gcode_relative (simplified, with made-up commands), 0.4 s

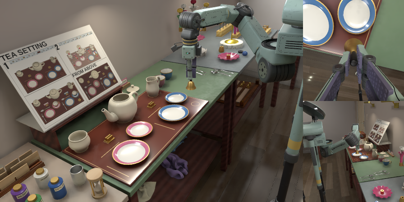R 565 89 156, 1 -1 -100, 19 -98 1, 11. Base. Camera 120 1090 643, 49 -72 -49, -85 -51 -9

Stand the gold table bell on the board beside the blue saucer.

G91 G1 X-15.7 Y5.1 Z-42.0 A0.0 B0.0 C0.0 S0.0
